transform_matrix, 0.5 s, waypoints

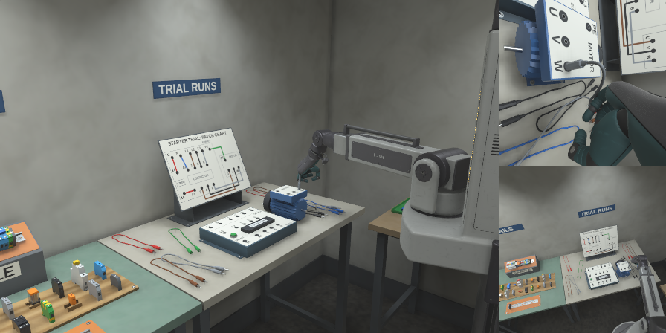R 559 -352 141, -17 -48 -86, 92 24 -31, 1, tips 18 33 104, 19 63 105, 7 36 87, -9 32 79, -18 32 70. Base. Camera 86 1305 667, 41 -88 -26, -91 -42 -1
matrix: -0.354 0.920 -0.171 0.559 0.844 0.235 -0.481 -0.352 -0.403 -0.314 -0.860 0.141; gripper: 0.001; thumb: 0.018 0.033 0.104; index: 0.019 0.063 0.105; middle: 0.007 0.036 0.087; ring: -0.009 0.032 0.079; little: -0.018 0.032 0.070
base: 0.000 0.000 0.000

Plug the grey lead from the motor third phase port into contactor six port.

matrix: -0.817 0.565 -0.115 0.542 0.570 0.765 -0.300 -0.402 -0.082 -0.311 -0.947 0.102; gripper: 0.002; ring: -0.009 0.032 0.077; little: -0.018 0.032 0.071
